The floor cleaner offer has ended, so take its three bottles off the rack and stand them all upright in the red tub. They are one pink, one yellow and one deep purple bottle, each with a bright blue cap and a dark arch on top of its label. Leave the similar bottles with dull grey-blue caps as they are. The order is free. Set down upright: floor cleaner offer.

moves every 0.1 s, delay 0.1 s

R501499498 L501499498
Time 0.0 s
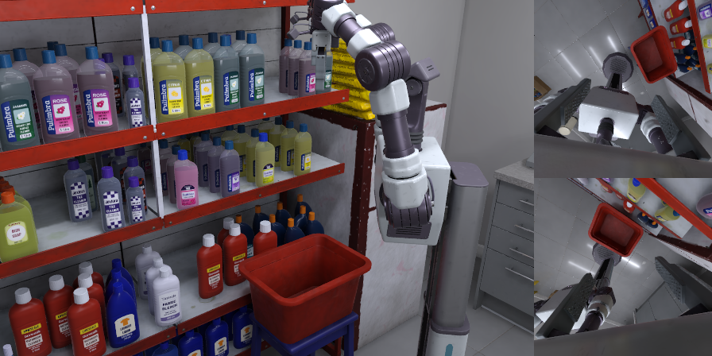C522 R544572693500600500515500599104e583548641 L539572599500600500515500599104e568548541

R501496498 L501497498
R502490498e498491501 L502490498e498491501
R502481499e499482501 L502481499e499482501
R502474499e498477501 L502474499e498477502
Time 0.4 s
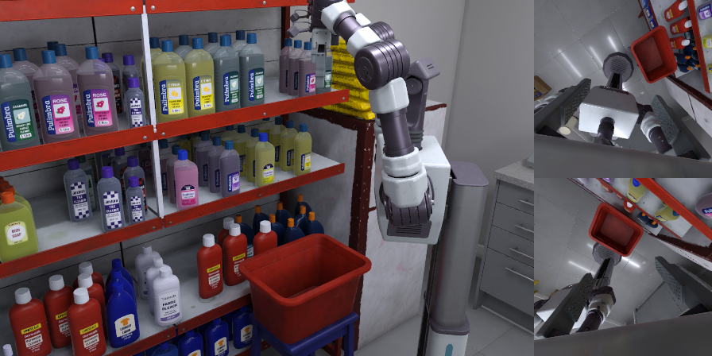C522 R544567693500600500515500599104e583545641 L539567599500600500515500599104e568545541

R502471498e501477504 L502472498e502477504
R502473498e500477503 L502474498e501477503
R502478499e497478500 L502478498e497478500
R501485499e497479497 L501485499e497479497
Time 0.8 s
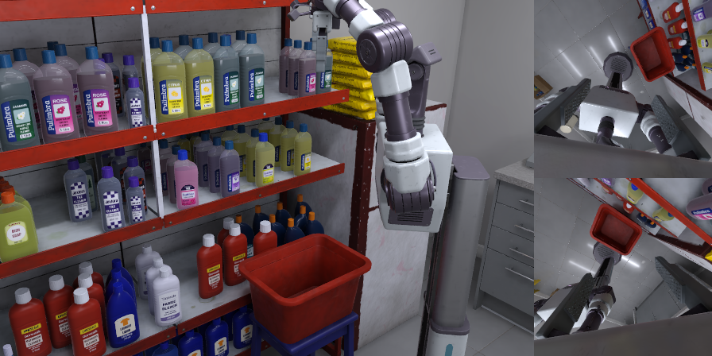C522 R545557693500600500515500599104e583536641 L539557599500600500515500599104e568536541

R500492498 L500493498
L500498498
hold
hold
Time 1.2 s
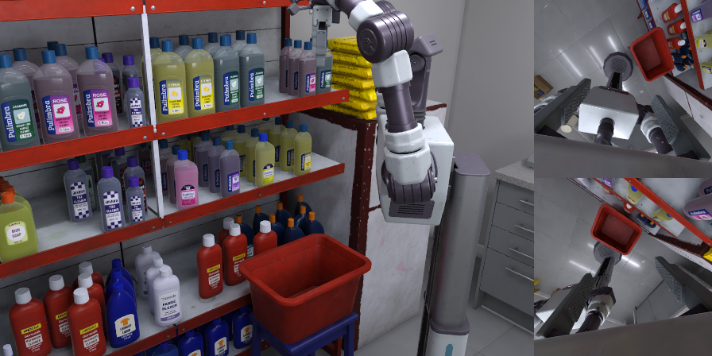C522 R544556693500600500515500599104e583532641 L539556599500600500515500599104e568532541

hold
R504505504500503499460
R507513510499506497460e488503503
R511524518498511494460
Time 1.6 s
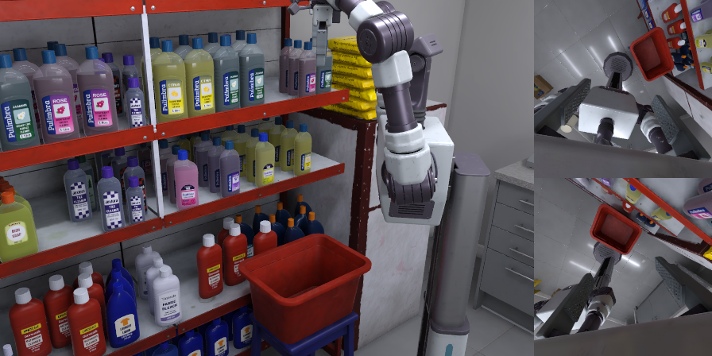C522 R545558695502600499518500598097e582533641 L539556599500600500515500599104e568532541

R516533525497515492463
R523539529497519490500
R529541530498520488500
R535540528499520487500
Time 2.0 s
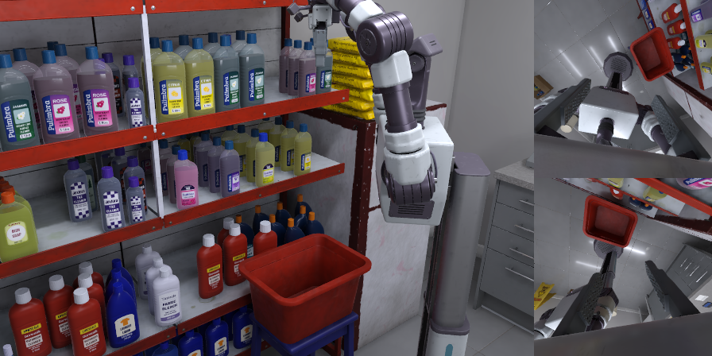C522 R553573706514599493541500591062e575535646 L538556599500600500515500599104e568532541

R538539524499520486500
R542536520499519485500
R546534517499519484500e478512518
R550531514500519482500e477514518
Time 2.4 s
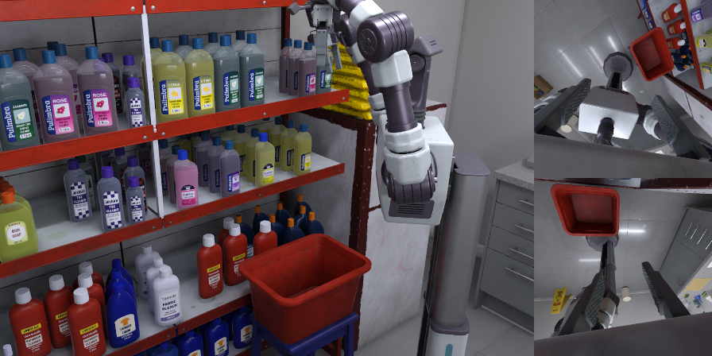C522 R569589715530594485563492577060e567539653 L539556599500600500515500599104e568532540

R553528511500519481500e474518519
R557524507500519479500e470522520
R559519502500519478500e468526522
R560512497500518477500
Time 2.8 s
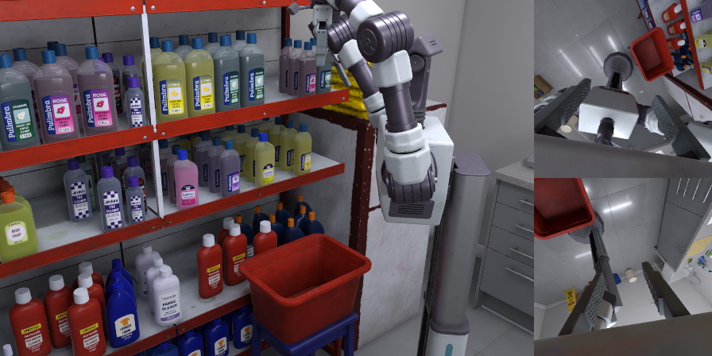C522 R593600718552581472577470556060e557546661 L539556599500600500515500599104e568532540

R560506493500518476500
R558499488500517475500
R555493484499516474500
R550486481498516474500
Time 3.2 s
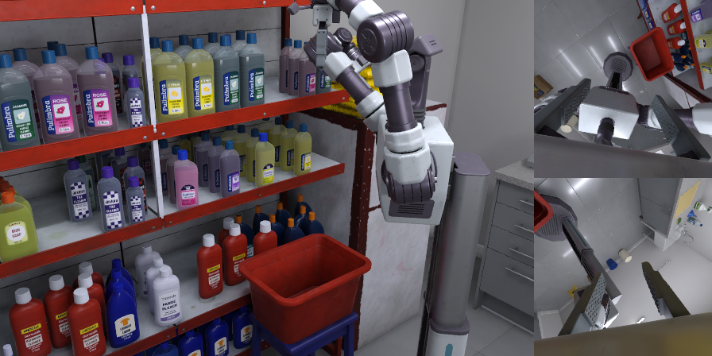C522 R613600715566564459575448540060e545561671 L539556599500600500515500599104e568532540

R546480479498515473500
R540474477498514473500
R534469475497514473500
R526464474497514473500
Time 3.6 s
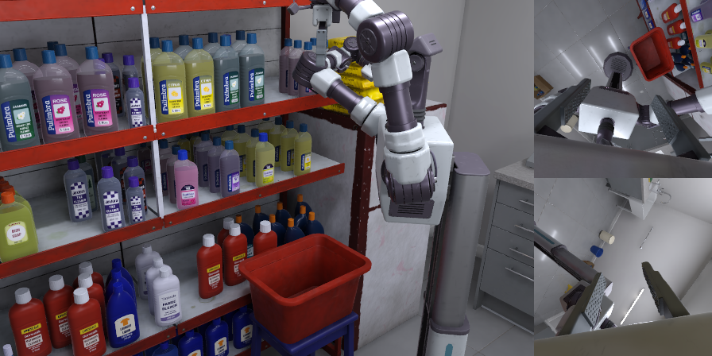C522 R629591706574537443559425528060e539581685 L539556599500600500515500599104e568532540

R520461473497514473500
R512458473496514473500
R505456474496514473500
R497454474495514473500
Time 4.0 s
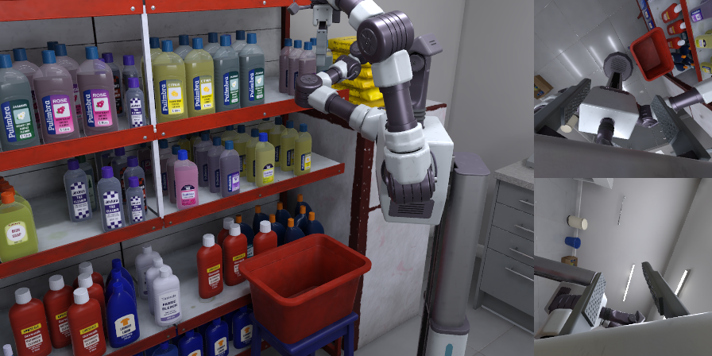C522 R634575696569507428534409523060e541602700 L539556599500600500515500599104e568532540

R489454476495514473500
R481454477495515473500
R475456478496515473500
R467458479496515473500
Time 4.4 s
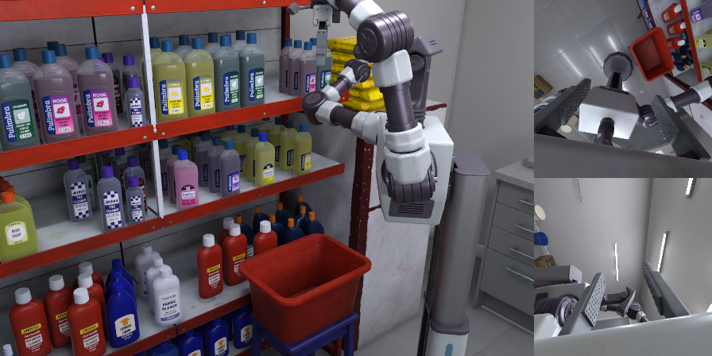C522 R627557688551480416503403525060e553620712 L539556599500600500515500599104e568532540

R462461481496515474500
R455464483496515474500
R451468484497515474500
R446473486497516474500
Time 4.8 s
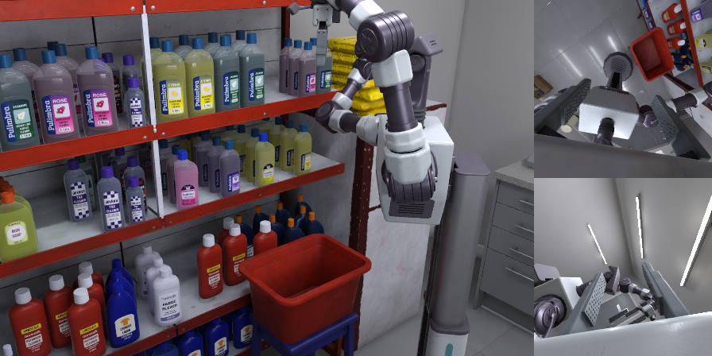C522 R609543681524463410475408531060e568629720 L539556599500600500515500599104e568532540

R444478489497516474500
R440483492497516474500
R438488494497516474500
R437494497497516475500
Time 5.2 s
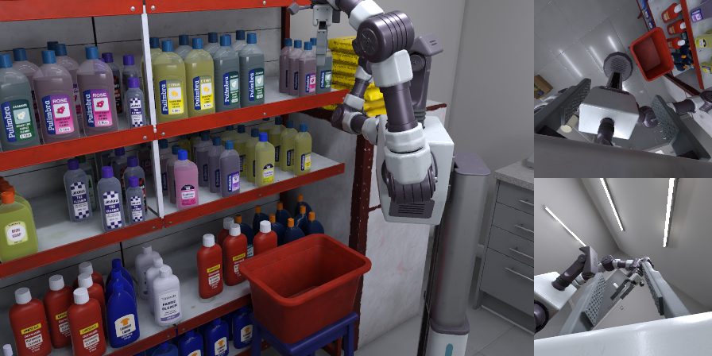C522 R585536679490457410453423542060e583631725 L539556599500600500515500599104e568532540

R436498500497517475500
R436503504497517475500
R437507507497518475500
R438512511497518475500
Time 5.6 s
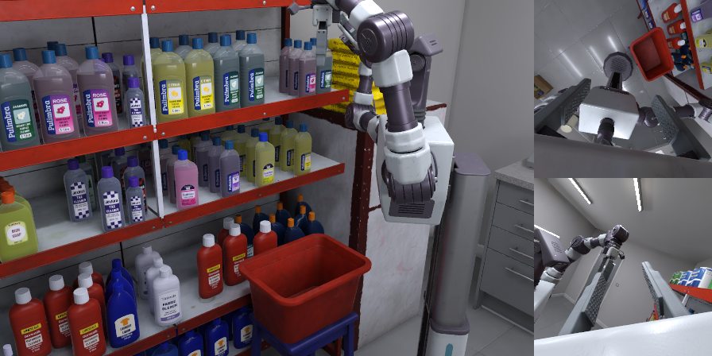C522 R559538680456463418441443557060e595627728 L539556599500600500515500599104e568532540

R441514515497519476500
R443517519496520476500
R447519523495520477500
R451521527494521479500
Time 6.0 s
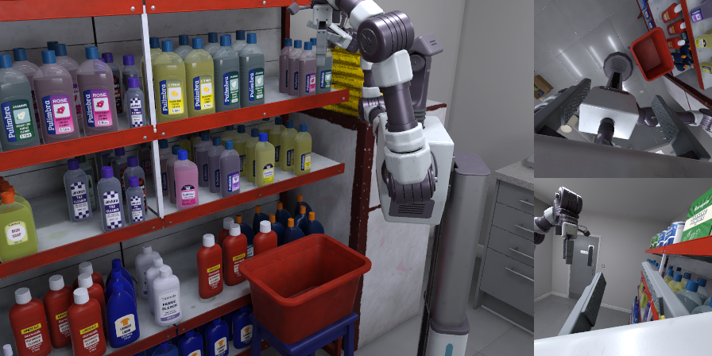C522 R536545688428478434443466574060e607620729 L539556599500600500515500599104e568532540

R455521531494522480500
R459519535493523482500
R465516537492524484500
R472512539491525487500
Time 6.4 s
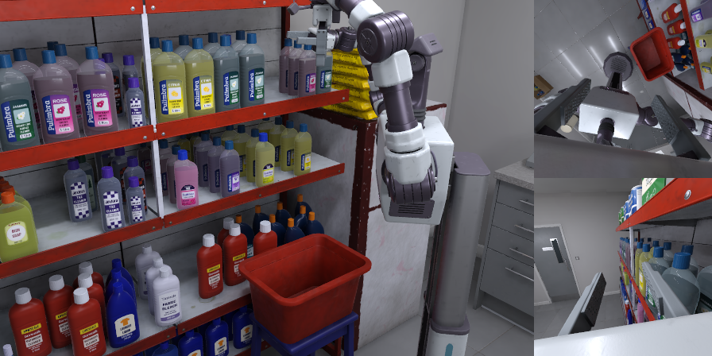C522 R519553702408495461462486591060e617610728 L539556599500600500515500599104e568532540

R479507539491524489500
R487501531493519493500
R493498522495513497500
R498497511497507499500
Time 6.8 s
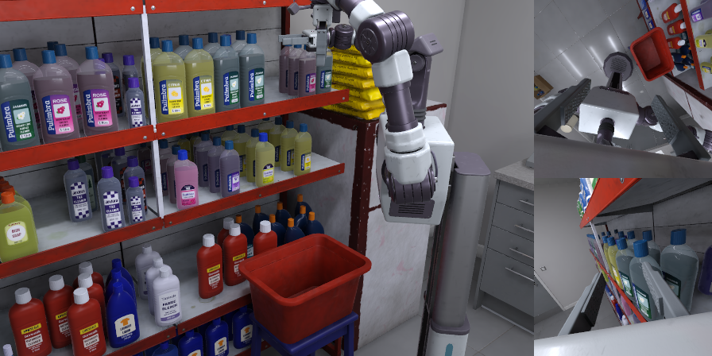C522 R512556715401503486486498599060e623600725 L539556599500600500515500599104e568532540

hold
hold
R502498498500501501500
hold
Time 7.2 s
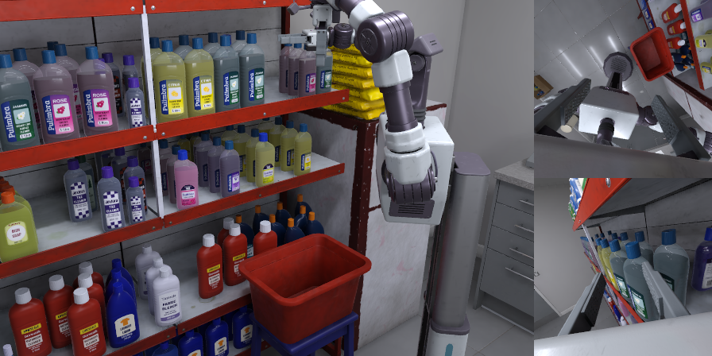C522 R511556716401503489489500599060e624599725 L539556599500600500515500599104e568532540

hold
hold
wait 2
R502498497
hold
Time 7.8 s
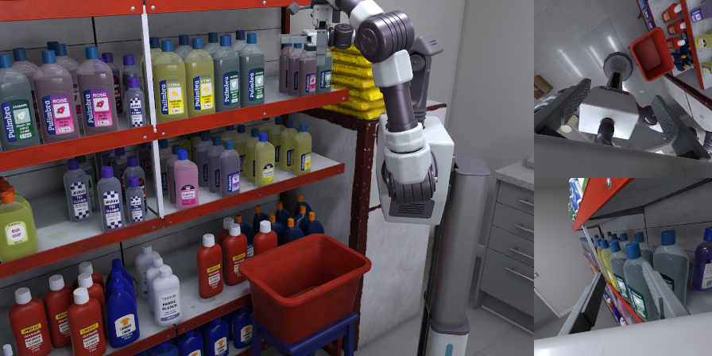C522 R512555716401503489489500599060e624599725 L539556599500600500515500599104e568532540

R503498496
R502499497
hold
hold
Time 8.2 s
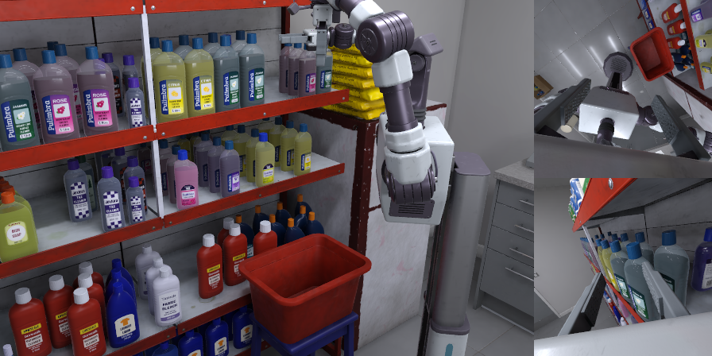C522 R512555716401503489489500599060e624599725 L539556599500600500515500599104e568532540

R500498507500502500500
R498497518500506499500
R495497532500511499500
R491497542500514499500
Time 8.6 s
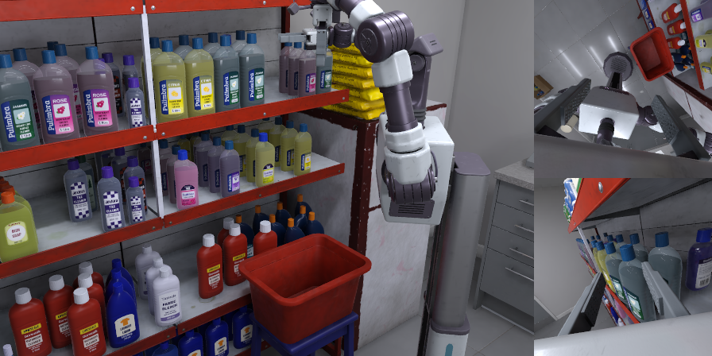C522 R511555723400504496496500600060e625596724 L539556599500600500515500599104e568532540

R486496547500515500500
R482497548500516499500
R478498547500516499500
R475498545500515500500
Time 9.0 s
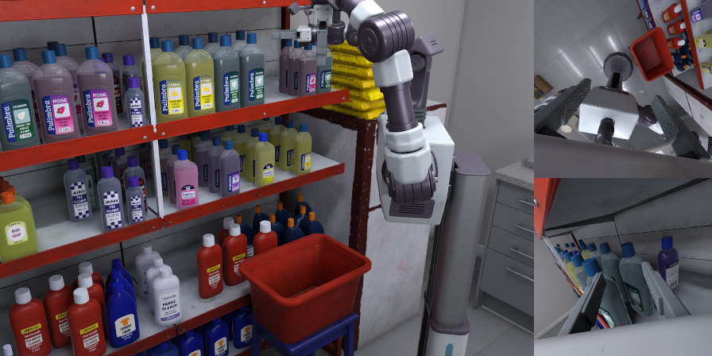C522 R503554742402505517517500599060e623587721 L539556599500600500515500599104e568532540

R473499542500514500500
R472499541500513500500
R471499539500513500500
R470500538500512501500
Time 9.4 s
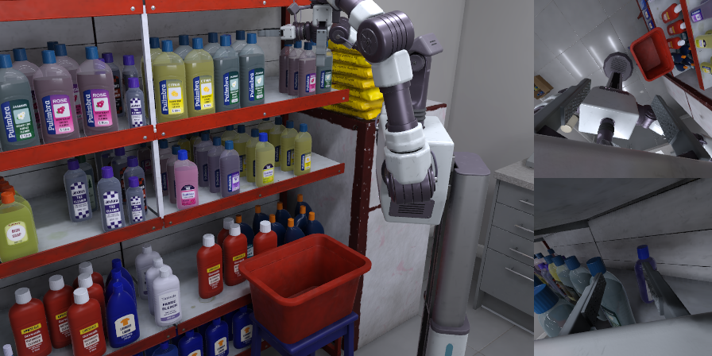C522 R492554760406506534534500594060e613577718 L539556599500600500515500599104e568532540

R469500536500511501500
R470500532500510501500
R475500525501509500500
R482500516501506500500
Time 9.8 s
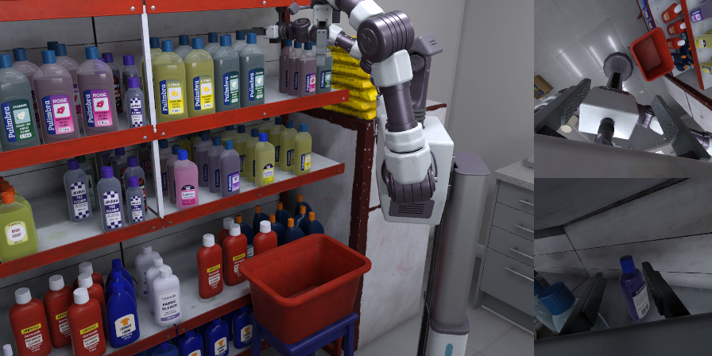C522 R480555773412506547547500588060e598570714 L539556599500600500515500599104e568532540

R492499507500503501500
R499498501
hold
hold
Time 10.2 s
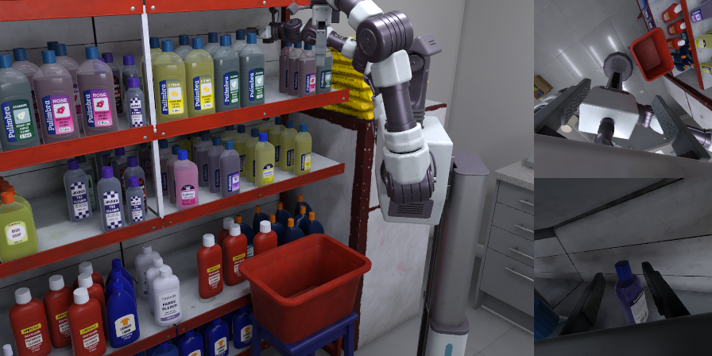C522 R477555776413506549549500587060e594570714 L539556599500600500515500599104e569532540

hold
R493501501
R484504505501498500500
R475508509501496500500
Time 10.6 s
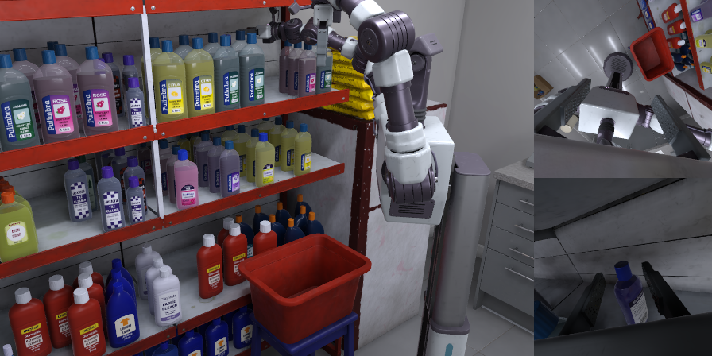C522 R474556777413505548548500588060e591570713 L539556599500600500515500599104e568532540

R471509511500495500500
R469510512500496500500
R471510511500497500500
R476510509501497500500
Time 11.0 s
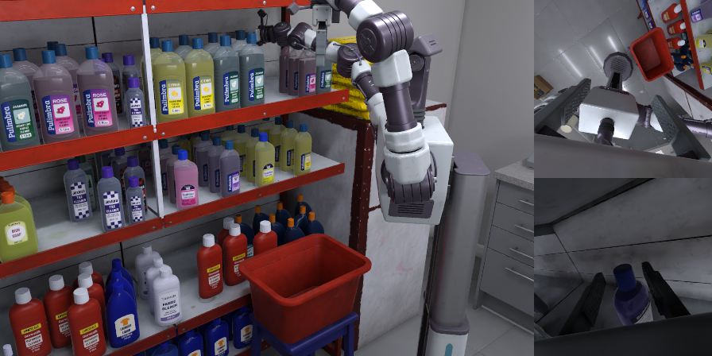C522 R462560782410506543543500590060e573575710 L538556599500600500515500599104e568532540

R482508506
R491505502
R499501498500500501500
hold
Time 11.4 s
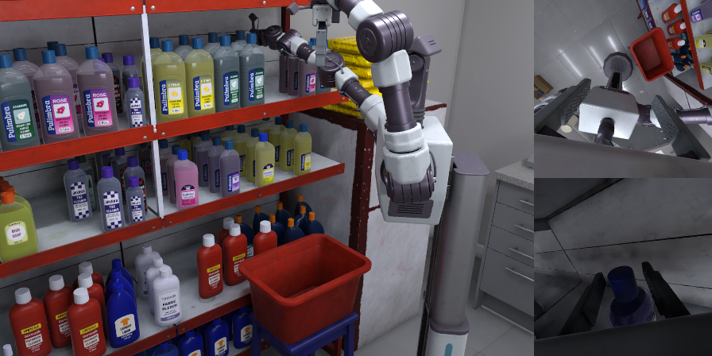C522 R456563785409506541541499591060e561581707 L538556599500600500515500599104e569532540

R506498497500500501460
R504498497500500500460
R502499497500500500460
R500500496500500500460
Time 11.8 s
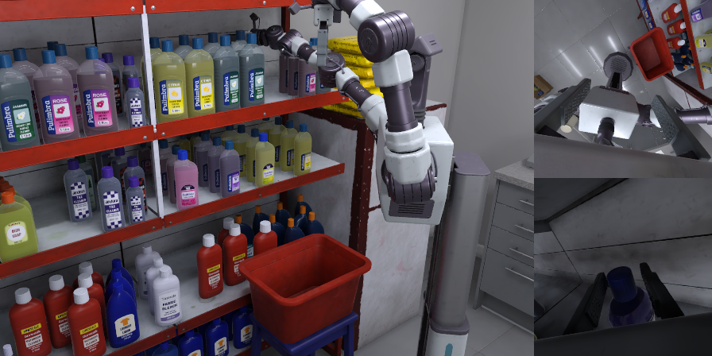C522 R457562785409505541541500591041e560581707 L539556599500600500515500599104e569532540

R501501496500500500460
R503500497500501500462
hold
R504500498500500500500
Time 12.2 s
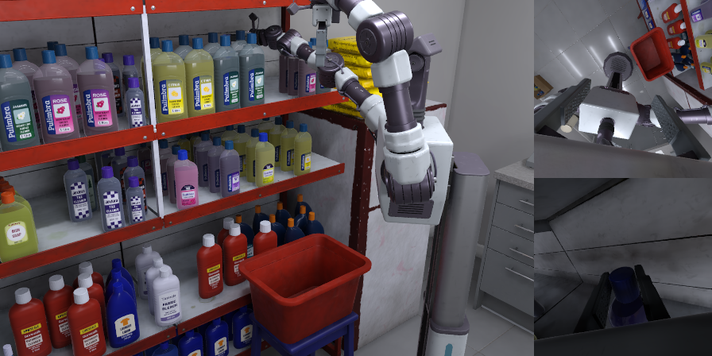C522 R456562785409505542542500591037e561581707 L539556599500600500515500599104e569532540

R503499498
R503493497501500501500
R502486497502500503500
R503479496503500505500
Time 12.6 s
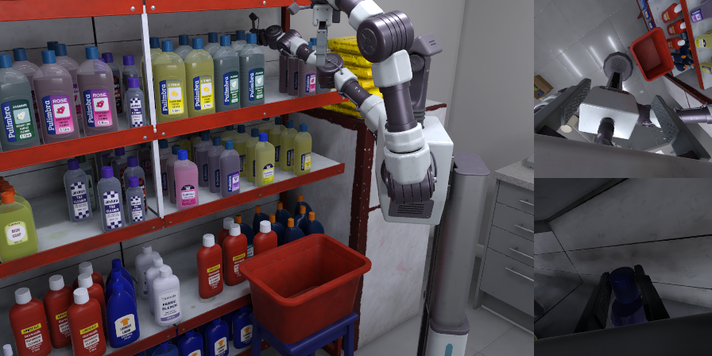C522 R456560786409503541541500591037e559582706 L538556599500600500515500599104e569532540

R504477493503500506500
R505481491
R507488492
Re499504500
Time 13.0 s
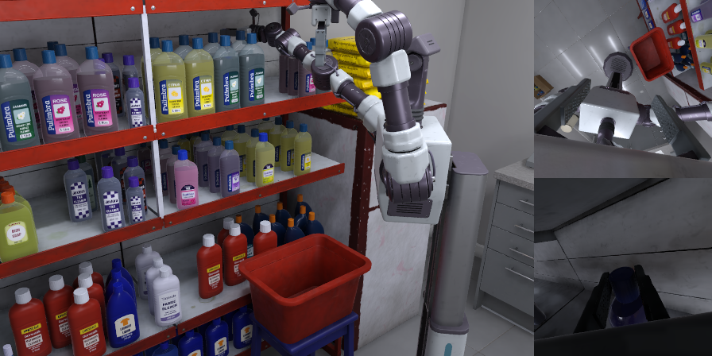C522 R456556785409499541541500591037e555583704 L539556599500600500515500599104e569532539

Re502503502
Re502503501
R504499496501500502500e499504501
Re499503500
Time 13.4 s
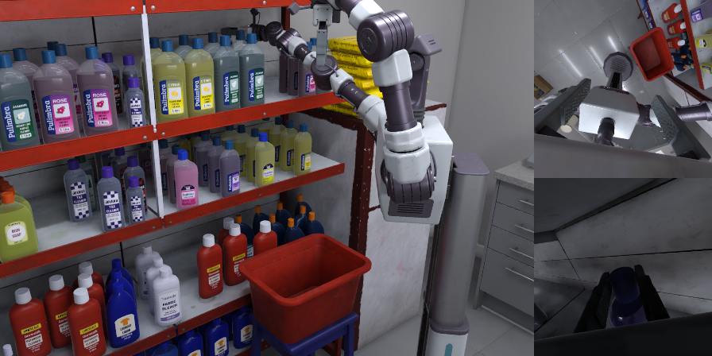C522 R456556785409499541541500591037e556583705 L539556599500600500515500599104e569532540

hold
hold
R505496493
Re498504501
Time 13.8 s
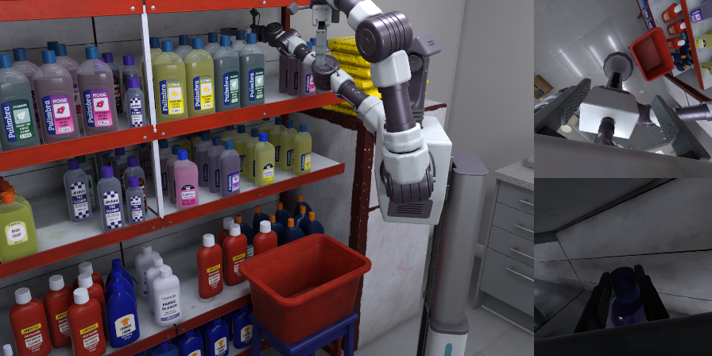C522 R456555785409498541541500591037e556583705 L539556599500600500515500599104e569532540

hold
hold
hold
hold
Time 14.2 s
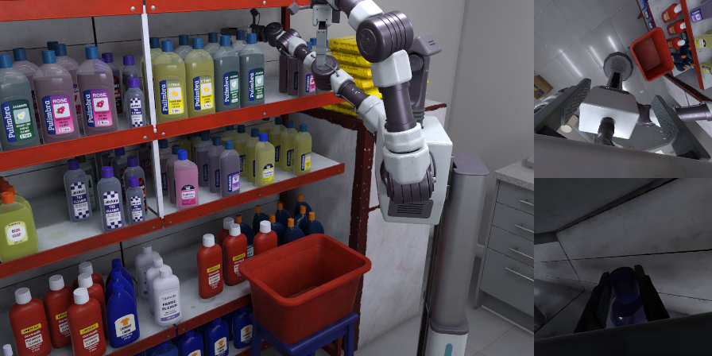C522 R456556785409498541541500591037e557583705 L538556599500600500515500599104e569532540

hold
hold
R512496494499502500500
R520497493499504499500
R534498491498506497500
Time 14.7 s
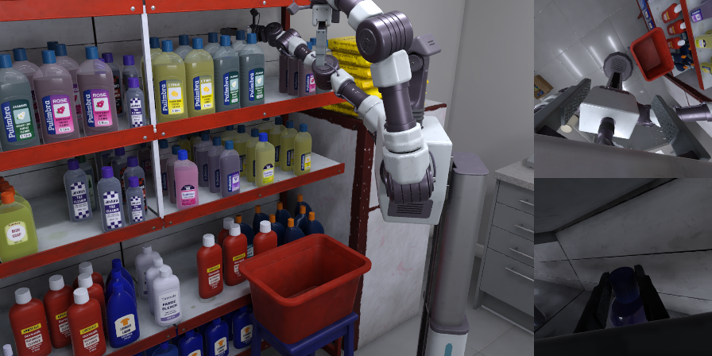C522 R457555785410499543543500590037e566577708 L538556599500600500515500599104e569532540

R545499488498507496500
R552497484497507496500e558484511
R553496480498506496500e555492510
R551495475498504497500
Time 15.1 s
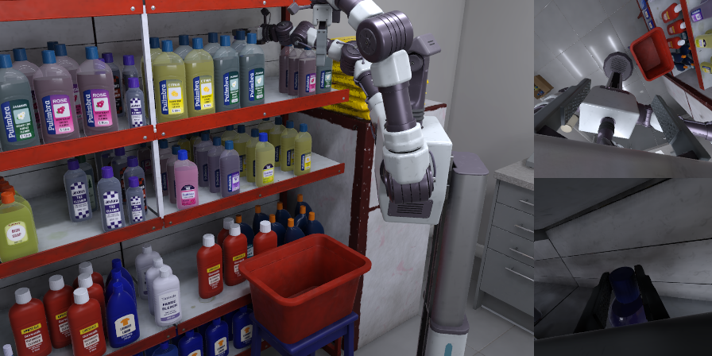C522 R477557781415506552552500585037e591570713 L539556599500600500515500599104e569532540

R547494470499501499500
R543493464500498501500
R540491459500494501500
R538490455500492501500
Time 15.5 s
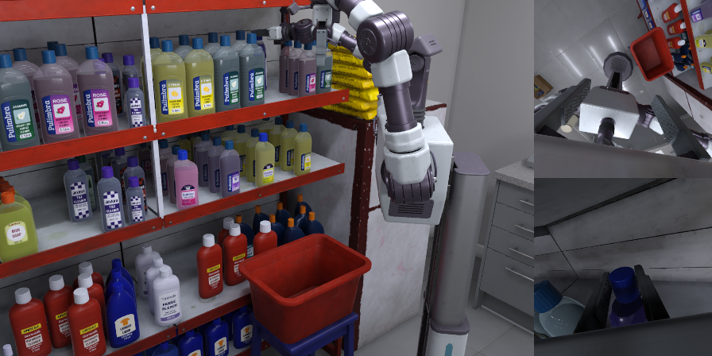C522 R492556770415508552552500585037e612574717 L538556599500600500515500599104e568532540

R537489450501490502500
R535490446501489502500
R531490443501487502500
R526490442500487502500
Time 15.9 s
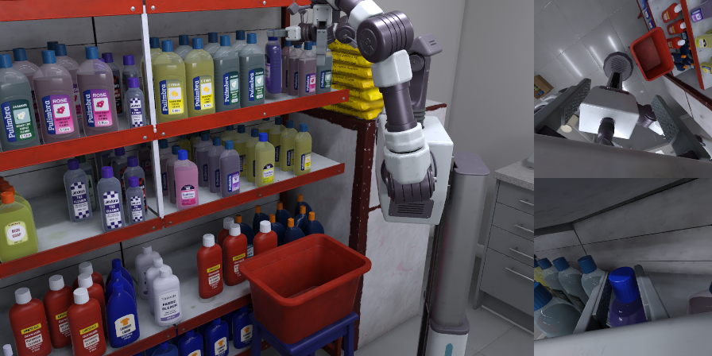C522 R506554751409507541541500591037e624583719 L539556599500600500515500599104e568532540

R520492443500486502500
R514493443500485502500
R509494443500484501500
R502499444500484501500
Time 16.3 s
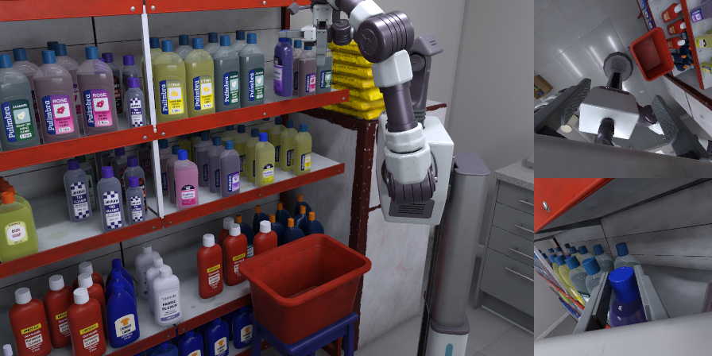C522 R513553730403505523523500597037e628589720 L539556599500600500515500599104e568532540

R496506448500485501500
R490514454500486501500
R485520462500488501500
R482526468500489500500
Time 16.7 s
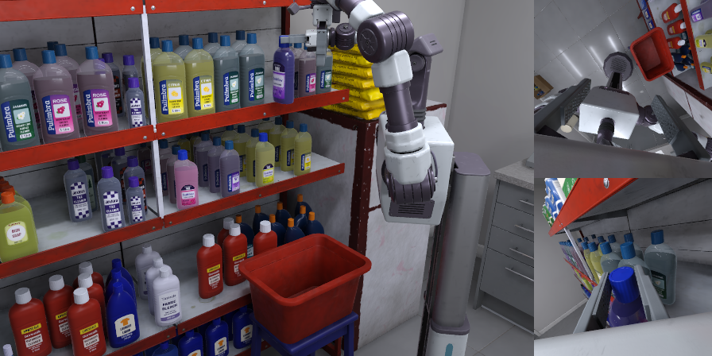C522 R510558711400505504504500600037e625594723 L539556599500600500515500599104e568532540

R480531471500490500500
R480533474500491500500
R479536475500492501500
R478537476500492501500
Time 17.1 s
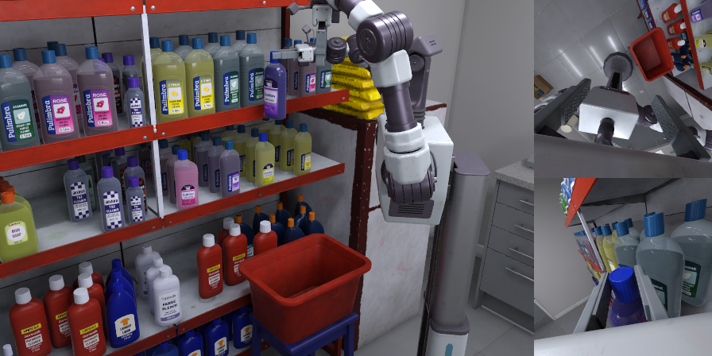C522 R501571701401505491491500600037e618603727 L538556599500600500515500599104e568532540

R478538478500492500500
R479539480500493500500
R482540482500494500500
R485542482500494500500
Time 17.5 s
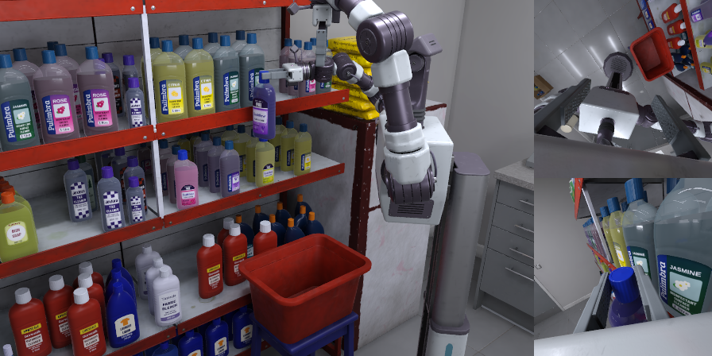C522 R492587693402505482482500598037e613612728 L539556599500600500515500599104e568532540

R487544482500494500500
R490548482500495500500
R493551482500496500500
R496556482500496500500
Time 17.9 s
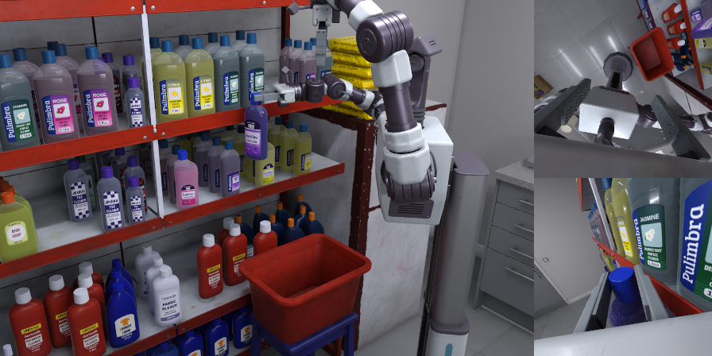C522 R486607687403505475475500597037e609626728 L539556599500600500515500599104e568532540

R499561481500495500500
R503566482500496500500
R508566482499497500500
R512566484500498500500
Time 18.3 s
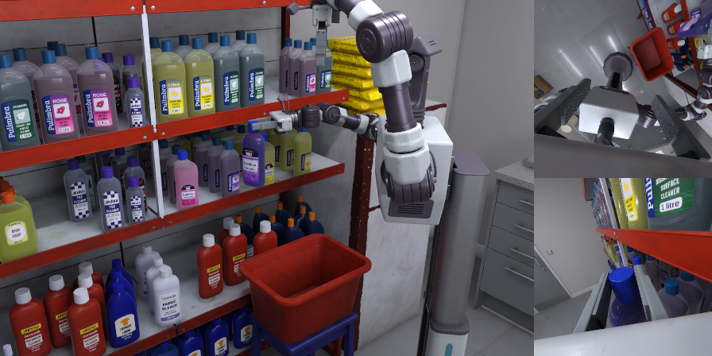C522 R485632681405505470470500595037e610650723 L538556599500600500515500599104e568532540

R514565484500498500500
R516566486
R518566486
R519566487500499500500
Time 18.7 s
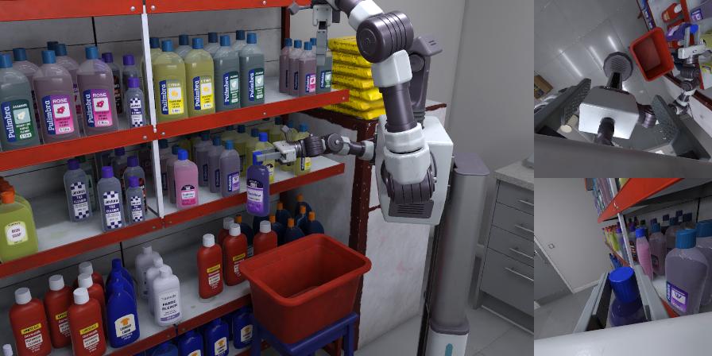C522 R490659676405505468468500595037e620669711 L539556599500600500515500599104e568532540

R519566487
R519566488e521524472
R519566488
R519566488
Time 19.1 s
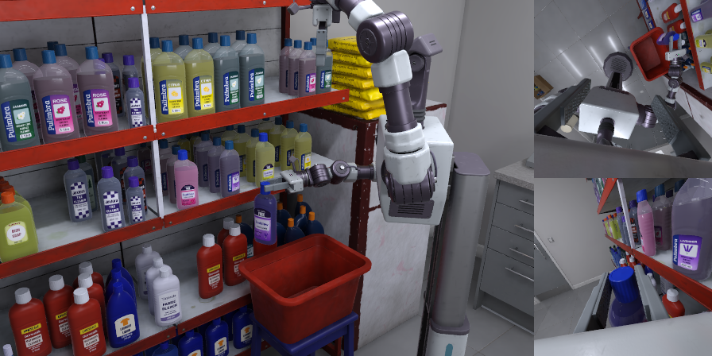C522 R498690671406505467467500594037e629680699 L539556599500600500515500599104e568532540

R518565488
R517567490
R515566492
R512567494500501500500
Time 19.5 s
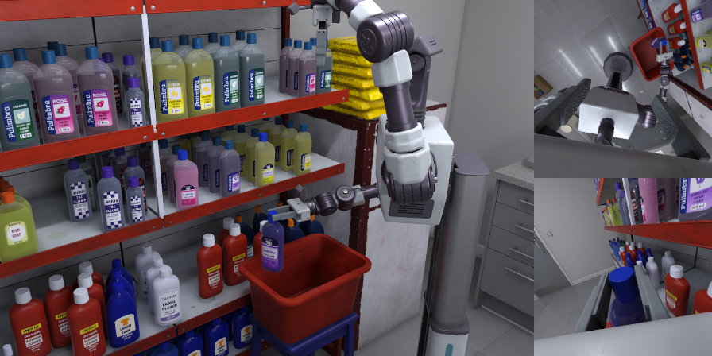C522 R503714668406505467467500594037e631688689 L539556599500600500515500599104e568532540

R508568496
R506567497
R504564498
R503555498
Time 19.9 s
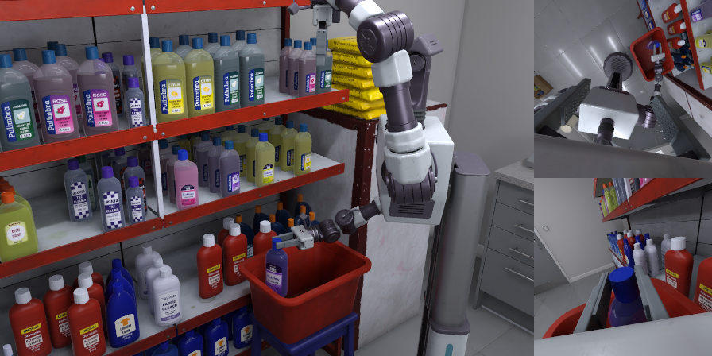C522 R506742667405505468468500595037e622696680 L539556599500600500515500599104e568532540

R502542498
R501528499
R501517499
R501508498
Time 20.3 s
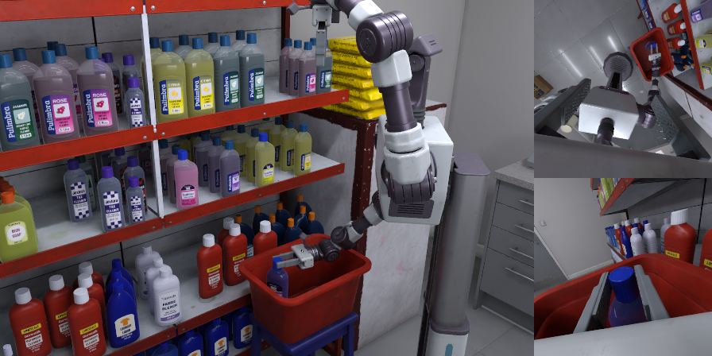C522 R507758667405505468468500595037e612699676 L538556599500600500515500599104e568532540

R501502499
R501498499
hold
hold
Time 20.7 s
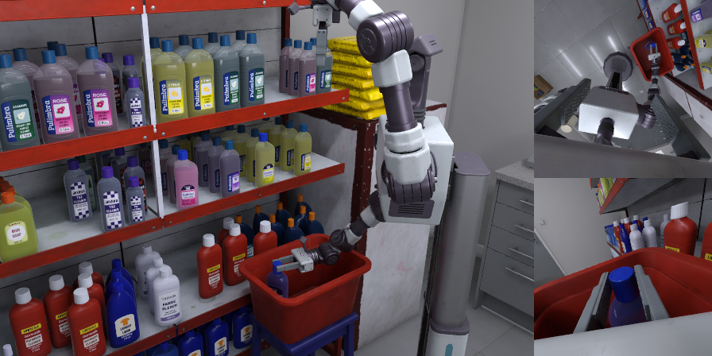C522 R507760666405505468468500595037e612700676 L539556599500600500515500599104e568532540

R501498499
R501500499
R501502499
R501504499
R501504499
